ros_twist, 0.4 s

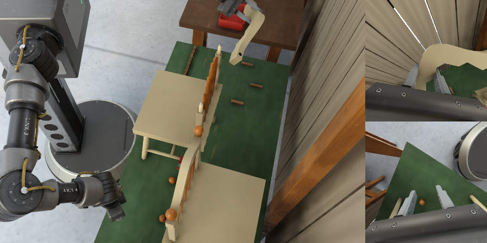R 249 -547 182, 0 0 -100, -44 90 0, 50. L 737 30 542, 81 -25 -53, -57 -57 -60, 36. Base. Camera 468 -892 1375, 1 51 -86, 100 -1 1

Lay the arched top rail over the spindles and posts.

right_twist: {linear: {x: 0.000, y: 0.000, z: 0.000}, angular: {x: 0.00, y: 0.00, z: 0.00}}
right_gripper: {position: 0.050}
left_twist: {linear: {x: -0.109, y: -0.155, z: 0.138}, angular: {x: -0.15, y: -0.46, z: 0.00}}
left_gripper: {position: 0.027}
cmd_vel: {linear: {x: 0.000, y: 0.000}, angular: {z: 0.000}}
